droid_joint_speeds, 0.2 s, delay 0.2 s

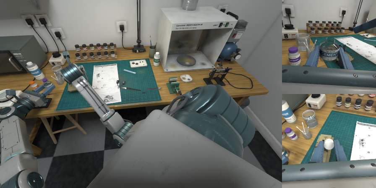R joints 31 -5 99 -21 -75 -164, 752 -269 133, 79 -28 -55, -34 -94 -1, 23. L joints 50 -15 38 79 -59 90, 811 -134 95, 34 -94 -4, -94 -34 0, 41. Torso joints 624. Camera 103 -63 582, 41 -52 -75, -79 -61 0

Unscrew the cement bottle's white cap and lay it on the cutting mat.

[-0.27, 0.11, -0.21, -0.12, 0.68, 0.31, 0.84, 0.00, 0.00, 0.00, 0.00, 0.00, 0.00, 0.72, 0.000]
